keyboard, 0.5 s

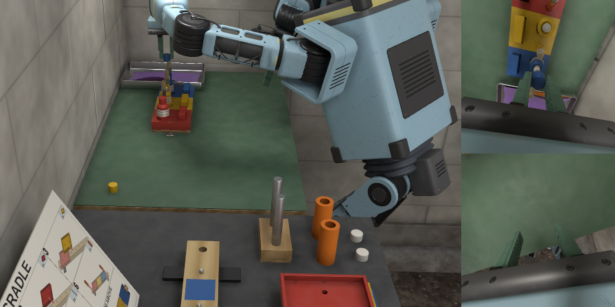R 142 757 1781, -26 97 4, 15 0 99, 54. L -186 716 1854, 0 100 -2, -100 0 1, 23. Base. Camera 898, 2 50 86, 100 -3 0

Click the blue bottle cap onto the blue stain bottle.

L> d2 f37 w12 x22
